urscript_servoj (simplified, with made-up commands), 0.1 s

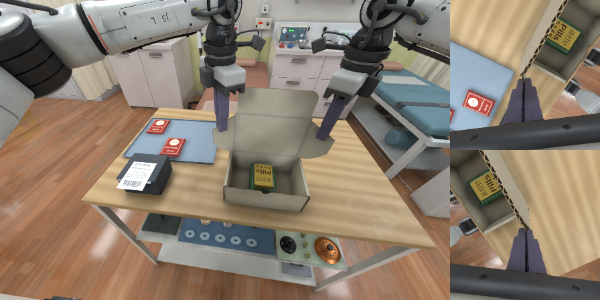R joints 104 28 -87 73 -82 102 -10, 545 -174 998, 2 0 -100, 83 -56 2, 2. L joints 108 19 -93 72 -76 97 3, 532 97 998, 2 0 -100, -77 -63 -2, 2. Torso joints 294. Base. Head 11 43. Camera 151 15 1268, 72 14 -68, 19 -98 0
right: servoj([1.8098, 0.4950, -1.5105, 1.2773, -1.4294, 1.7811, -0.1695])
right: rq_move(251)
left: servoj([1.8862, 0.3324, -1.6240, 1.2565, -1.3195, 1.7002, 0.0493])
left: rq_move(251)
set_torso([0.294])
set_base([0.000, 0.000, 0.0000])
set_head([0.1886, 0.7505])

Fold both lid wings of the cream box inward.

right: servoj([1.8147, 0.4991, -1.5133, 1.3148, -1.4236, 1.7761, 0.0199])
right: rq_move(255)
left: servoj([1.8924, 0.3351, -1.6294, 1.2818, -1.3082, 1.6877, 0.2326])
left: rq_move(254)
set_base([0.000, 0.000, -0.0001])
set_head([0.1867, 0.7506])
